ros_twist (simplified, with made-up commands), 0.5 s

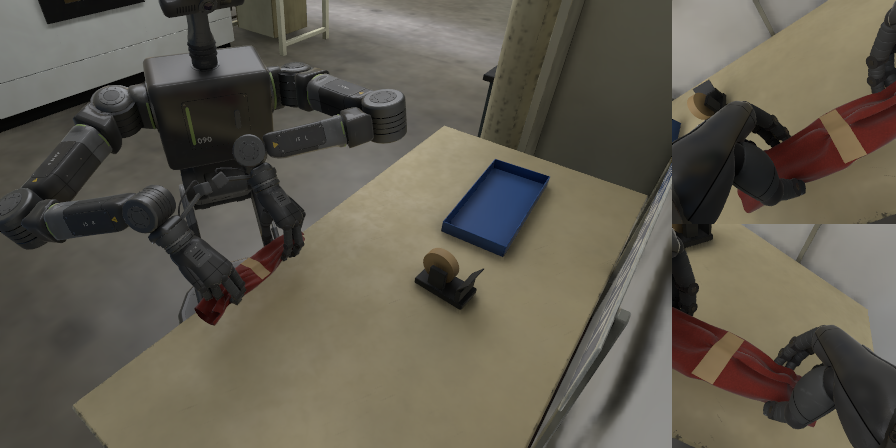R 523 -80 904, -6 17 -98, 86 52 4, 41, tips 15 12 125, 25 69 126, 7 68 126, -10 43 56, -22 42 51. L 445 49 903, 12 -13 -98, -86 -52 -4, 42, tips 15 -9 125, 22 -66 127, 3 -67 127, -10 -43 56, -22 -42 51. Base. Camera 1167 -101 1592, -71 28 -64, 36 93 0

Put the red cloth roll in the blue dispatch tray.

right_twist: {linear: {x: 0.001, y: -0.005, z: -0.001}, angular: {x: 0.01, y: 0.00, z: 0.00}}
right_gripper: {position: 0.027}
right_thumb: {thumb_x: 0.000, thumb_y: 0.000, thumb_z: 0.000}
right_index: {index_x: 0.000, index_y: 0.000, index_z: 0.000}
right_middle: {middle_x: 0.000, middle_y: 0.000, middle_z: 0.000}
right_ring: {ring_x: 0.000, ring_y: 0.000, ring_z: 0.000}
right_little: {little_x: 0.000, little_y: 0.000, little_z: 0.000}
left_twist: {linear: {x: 0.000, y: -0.005, z: 0.000}, angular: {x: 0.00, y: 0.00, z: 0.00}}
left_gripper: {position: 0.027}
left_thumb: {thumb_x: 0.000, thumb_y: 0.000, thumb_z: 0.000}
left_index: {index_x: 0.000, index_y: 0.000, index_z: 0.000}
left_middle: {middle_x: 0.000, middle_y: 0.000, middle_z: 0.000}
left_ring: {ring_x: 0.000, ring_y: 0.000, ring_z: 0.000}
left_little: {little_x: 0.000, little_y: 0.000, little_z: 0.000}
cmd_vel: {linear: {x: -0.002, y: 0.019}, angular: {z: 0.030}}
